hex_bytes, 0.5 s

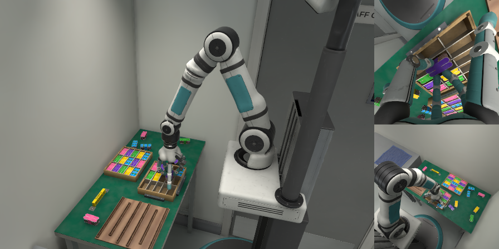R -43 856 1012, 0 100 0, -96 0 28, 27, tips 0 -23 146, 107 -35 134, 12 17 146, -12 17 146, -110 -36 132. Base. Camera 917, 2 51 86, 100 -4 0

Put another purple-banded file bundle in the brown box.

8038068928297EF839D7C800800800800800800800800800800800800800800800800800800
